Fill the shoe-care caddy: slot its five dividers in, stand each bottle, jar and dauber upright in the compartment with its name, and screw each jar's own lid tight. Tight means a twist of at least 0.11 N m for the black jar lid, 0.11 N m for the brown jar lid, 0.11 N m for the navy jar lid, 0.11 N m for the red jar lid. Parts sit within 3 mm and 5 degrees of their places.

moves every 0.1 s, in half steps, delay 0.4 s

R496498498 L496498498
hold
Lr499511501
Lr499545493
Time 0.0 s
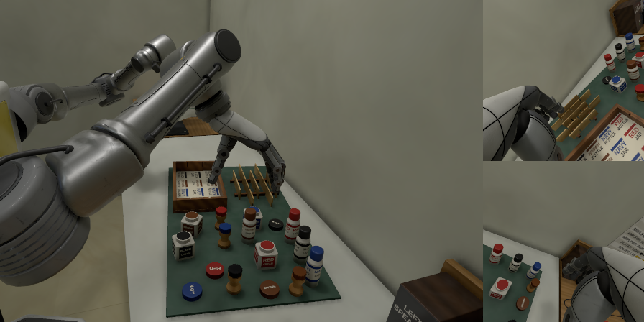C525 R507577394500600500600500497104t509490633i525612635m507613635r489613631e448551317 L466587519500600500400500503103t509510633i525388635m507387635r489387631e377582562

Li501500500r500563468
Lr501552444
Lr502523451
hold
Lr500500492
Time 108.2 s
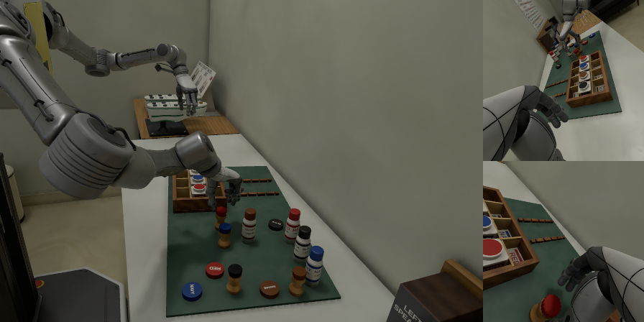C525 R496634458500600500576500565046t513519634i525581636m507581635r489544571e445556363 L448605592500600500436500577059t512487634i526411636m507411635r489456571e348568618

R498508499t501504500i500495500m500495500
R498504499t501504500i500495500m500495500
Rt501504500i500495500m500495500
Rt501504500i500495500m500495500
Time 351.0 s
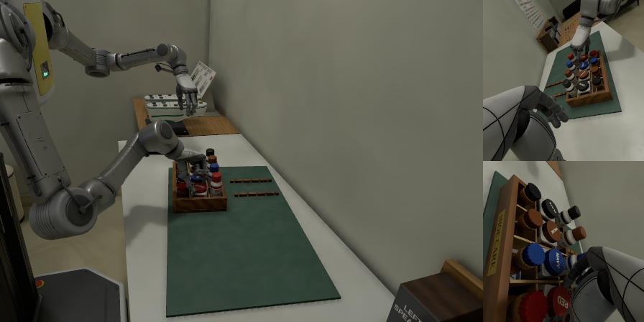C525 R475637488535591478555499584026t514521634i517578635m507548568r489546560e411609399 L448605593500600500436500577059t512487634i526411636m507411635r489456571e348568618

R502498494500488500500t502524494
R499496496498474499500t502524494
R499496497498468499500t502524494
R496498499500470500500t502524494
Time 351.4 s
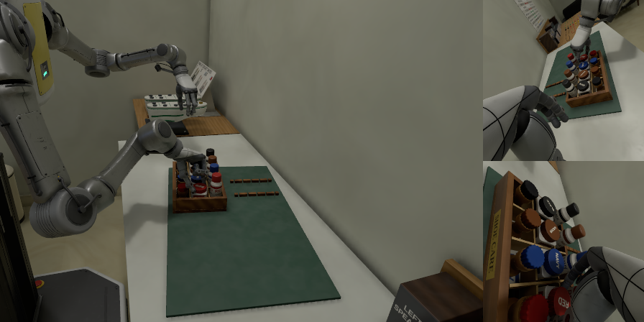C525 R475637488535591477556499583025t514522634i517578635m507548568r489546560e411609400 L448605593500600500436500577059t512487634i526411636m507411635r489456571e349568617

R496498499502480501500t502523494
R498498499t502523494
R498498499t501520496i502481496
Rt501512498i502488498r500501500
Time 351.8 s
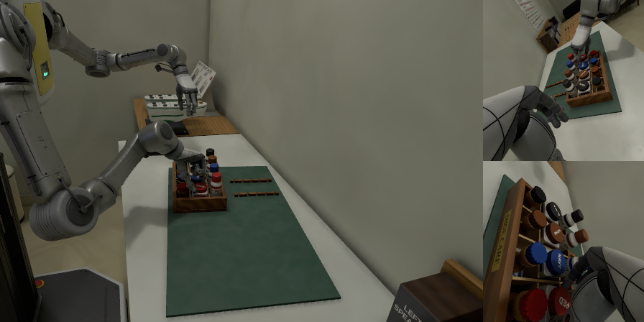C525 R475637488539590483541500591025t514522634i516578635m507548568r489546560e415605393 L448605592500600500436500577059t512487634i526411636m507411635r489456571e348568617

Rt500510498i501490498
Rt500510498
Rt501510498
R499496497500502500500t501513498i502488498
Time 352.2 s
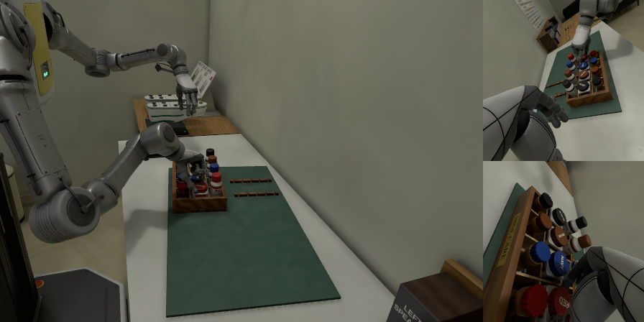C525 R474637488540591485535499593025t514522634i516579635m507548568r489546560e416604391 L448605593500600500436500577059t512487634i526411636m507411635r489456571e348568618

R498494499500504500500t501516497i502485497
R496494499500504500500t501518496i502483496
R494496498500504500500t501520496i502481495
R494500498t501522495i502479494
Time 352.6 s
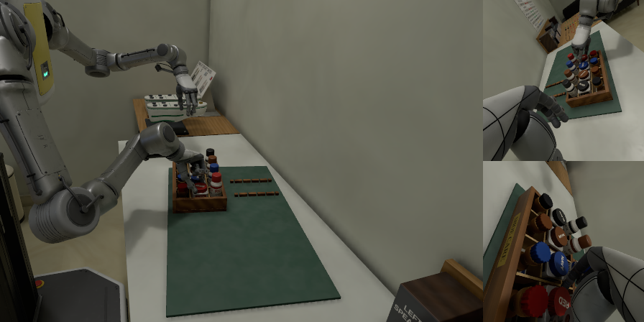C525 R474637488540591485536499593026t514521634i516579635m507548568r489547560e416604392 L448606593500600500436500577059t512487634i526411636m507411635r489456571e348568618

R496502499t501523494i502478494
R499502497t501523495
R499500497t502524495
Rt501524495
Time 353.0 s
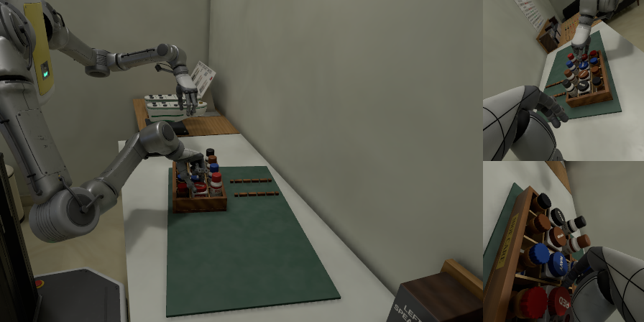C525 R474636488539591484538500592025t514522634i517578635m507548568r489547560e415605393 L448606593500600500436500577059t512487634i526411636m507411635r489456571e348568618

Rt501524495
Rt501518496i502484496
R499500497t500506499i501494499
Rt500499500i500501500
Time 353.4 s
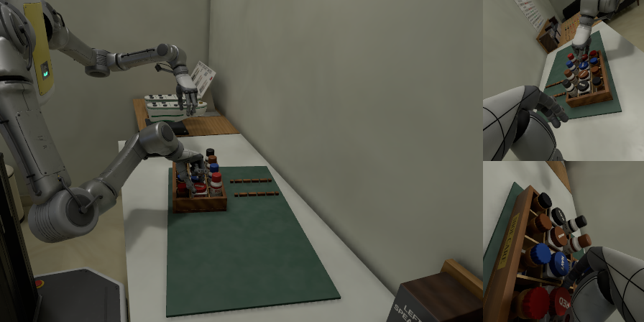C525 R474637488539591484538500592025t514522634i516578635m507548568r489547560e415605393 L448606593500600500436500577059t512487634i526411636m507411635r489456571e348568618

hold
Rt500499500
Ri500501500
Rt500497500i500502500
R499498497i500503500
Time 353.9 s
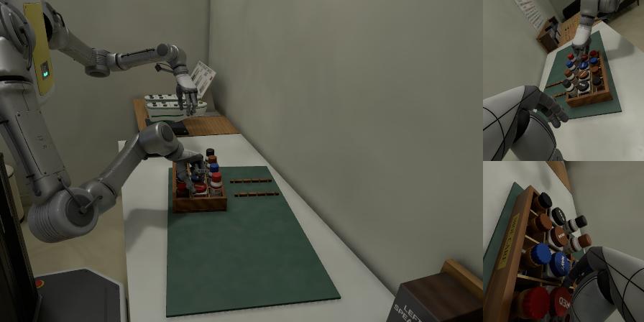C525 R474637488539591484538500592030t513519634i516581635m507548568r489547560e415605393 L448606593500600500436500577059t512487634i526411636m507411635r489456571e348568618

R499492497
R498476499m500499505r500498504
R499458496m500498508r500499505
R507434486501498503500m500499509r500499506
R516418472502494507500t500501500m500500507r500499506
R533422448504488512500
R547436428506482519500r500498504
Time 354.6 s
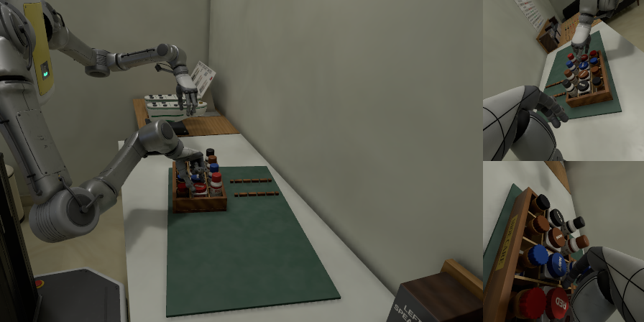C525 R474634488539591484538499592032t513517634i516583635m507547571r489546562e415605393 L448606593500600500436500577059t512487634i526411636m507411635r489456571e348568618

R555450411507476528500m500500501
R559456406508472532500
R561462405509470535500
R563464408507472534500
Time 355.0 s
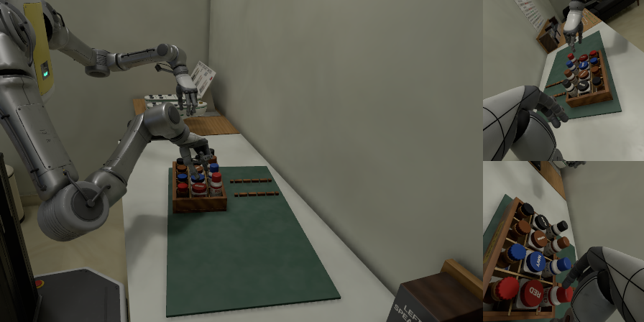C525 R479618479533594489531500595031t513518634i516583635m507547579r489544570e426594382 L448606593500600500436500577059t512487634i526411636m507411635r489456571e348568617

R559464413504476529500
R554466420503482522500
R540474436503488516500
R527482454501494509500
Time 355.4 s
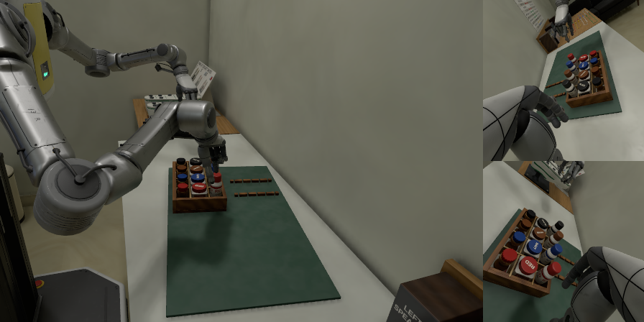C525 R491611461512599498511501599031t513518634i516583635m507547580r489543571e436571364 L448605592500600500436500577059t512487634i526411636m507411635r489456571e348568618

R513490477501498504500
hold
hold
hold
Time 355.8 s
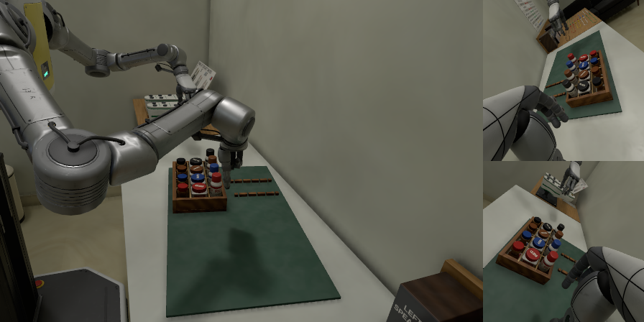C525 R499606448501600501501499600031t513518634i516583635m507547580r489543571e440560360 L448605592500600500436500577059t512487634i526411636m507411635r489456571e348568618

hold
R498498499 L507500479500498500500t500498500i500502500m500502500
L520502456500496500500t500499500i500501500m500501500
L534504429500490500500t501490500i500504500m500504500r500500499
L542506411500486500500t500499500i500501500m500501500r500501500
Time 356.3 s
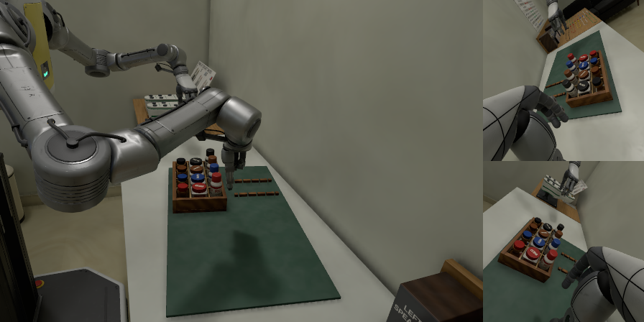C525 R500606447500600501501499600031t513518634i516583635m507547580r489543571e441559360 L448605592500600500436500577059t512487634i526411636m507411635r489456571e348568618

L547508398500482500500t500497500i500502500m500502500
L548508394501476498500t500502500i500502500
L549508392501472498500e560554439
L551508393501468498500i500501500
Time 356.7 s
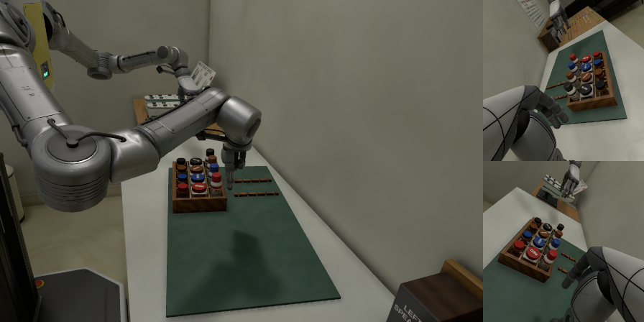C525 R500606447500600500501500600031t513518634i516583635m507547580r489543571e441559360 L453606582499600500433500574052t513482634i526414636m507414635r489456571e355573614

L551508393501468498500
L549510392501468498500
L548512394501472498500
L548516396501476498500
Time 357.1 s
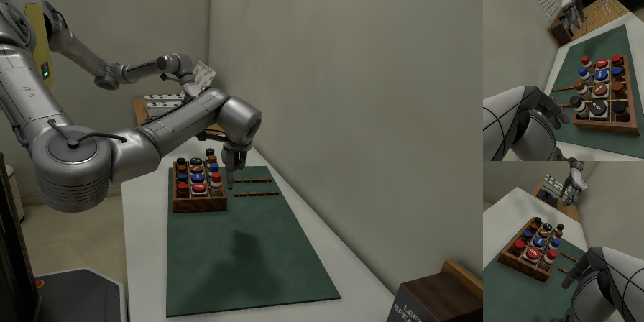C525 R500606447500600500501500600031t513518634i516583635m507547580r489543571e441559360 L464608561499600500421499561051t513483634i526415636m507415635r489457571e367583602

L548522402501480498500
L542532411501484498500
L528536438501490498500
L512536466
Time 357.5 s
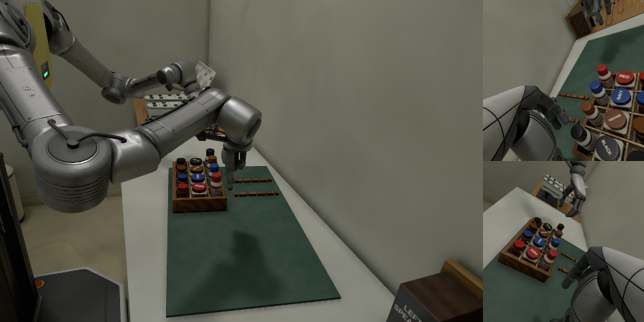C525 R500606447500600500501500600031t513518634i516583635m507547580r489543571e441559360 L473611542499600500411499545051t513483634i526415636m507415635r489457571e377589590

L501524490
L498510499
hold
hold
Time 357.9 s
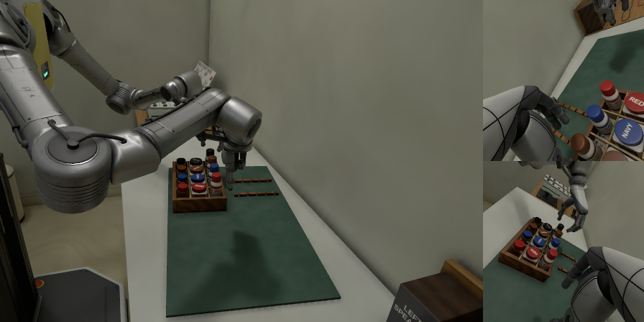C525 R500606446500600501501499600031t513518634i516583635m507547580r489543571e441559360 L483617523499600500406499534051t513483634i526415636m507415635r489457571e387594573

hold
hold
L497498503
L496498505
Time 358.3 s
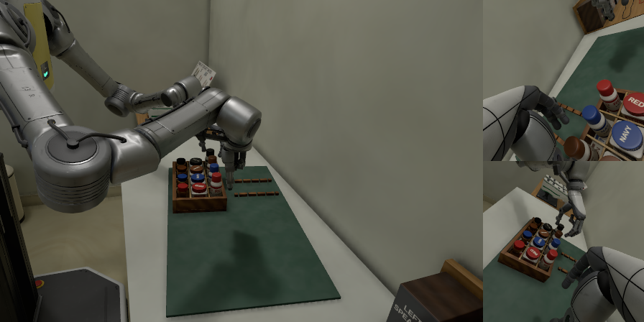C525 R500606447500600501501499600031t513518634i516583635m507547580r489543571e441559360 L483620522499600500406499534051t513483634i526415636m507415635r489457571e387595573

hold
hold
hold
L499506504t500497500i500504500m500503500
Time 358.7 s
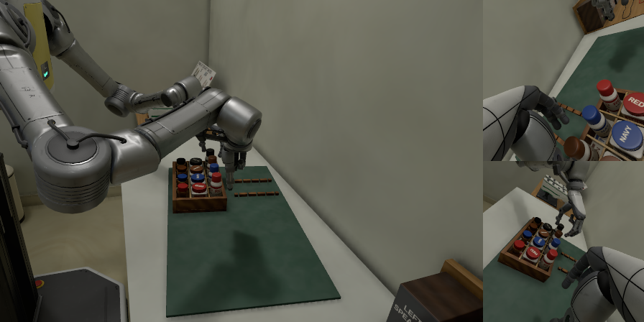C525 R500606447500600501501499600031t513518634i516583635m507547580r489543571e441559360 L483620522499600500406499534051t513483634i526415636m507415635r489457571e386595573

L500516506t501495500i500505500m500505500
L500526506i500505500
L499530504t501496500i500506500m500505500
L497526501t501497500i500506500m500505500
L497518501t500497500i500506500m500505500
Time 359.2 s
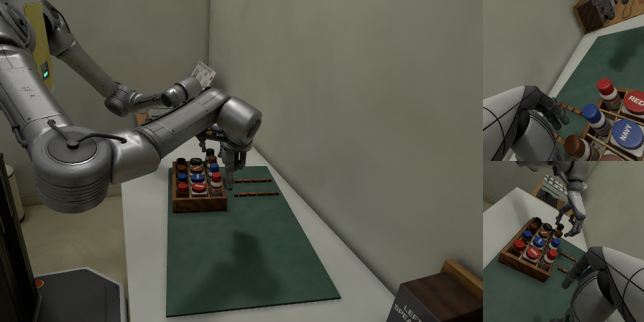C525 R500606447500600501501499600031t513518634i516583635m507547580r489543571e441559360 L483621523499600500406499534046t513481634i526419636m507418635r489457571e386595573

L497510501t500497500i500506500m500505500
Lt501497500i500506500m500505500
L497500501t501496500i500506500m500505500
Lt501496500i500506499m500505500
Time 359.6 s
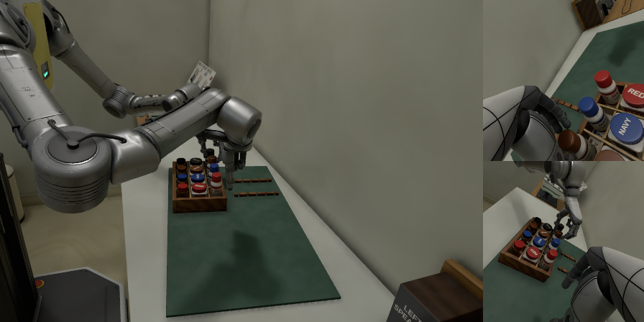C525 R500606447500600501501499600031t513518634i516583635m507547580r489543571e441559360 L483627523499600500406499534035t514476634i526426636m507424635r489457571e384596572

Lt500501500i500501499m500505500
Lm500505500
L497498501t500496500i499502500m500500499
Lt501489498i499505499m500501499r500499498
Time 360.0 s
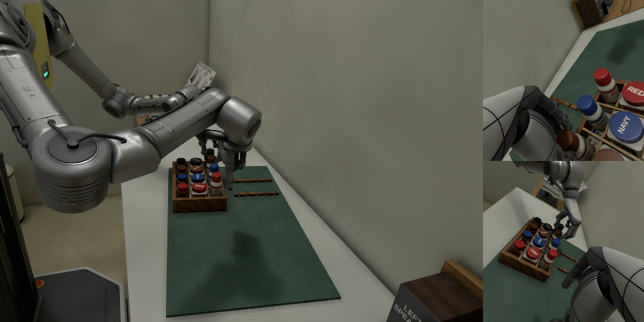C525 R500606447500600501501499600031t513518634i516583635m507547580r489543571e441559360 L483628523499600500406499534026t515474634i526432636m507430635r489457571e384597572

L497494501t501489498r500500497
L497492501t501490498i499506498m500504499r500500497
Lt501490498i499507498m500505498r500500497
Lt501490498r500500497
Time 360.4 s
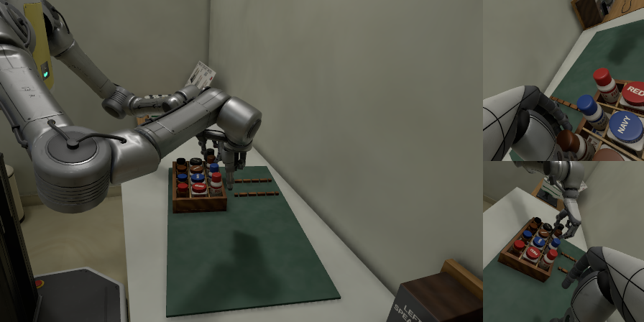C525 R500606447500600501501499600031t513518634i516583635m507547580r489543571e441559360 L483628523499600500406499534025t515474634i526432636m507431635r489457571e384597572

Lt501489498i499507498r500500497
Lt501489497r500499497
Lt501488497r500499497
L499498497499498502500t501488497i499508498r500499497
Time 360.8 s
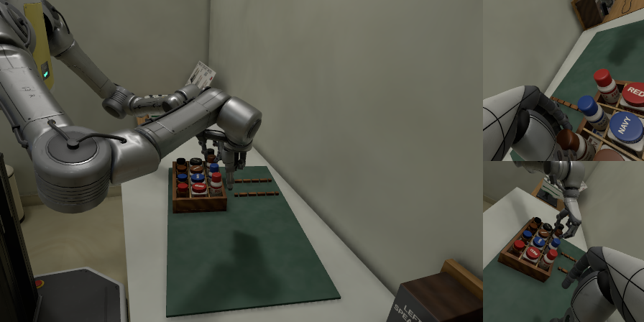C525 R500606447500600501501499600031t513518634i516583635m507547580r489543571e441559360 L483627523499600500406499534024t515473634i526432635m507432635r489457567e384596572

L501500496501498504500t501488498r500499497
L501502496501500504500t501488498
L499504497t501488497r500499498
Lt501487497r500498499
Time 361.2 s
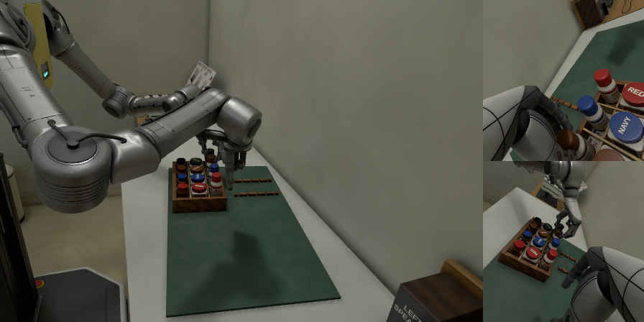C525 R500606447500600501501499600031t513518634i516583635m507547580r489543571e441559360 L483627523499600500406499534024t515473634i526432635m507432635r489456563e385596572

Lt501487497
Lt501487497m499505498
Lt501486497i498508497
Lt501490498i499506498m500504499
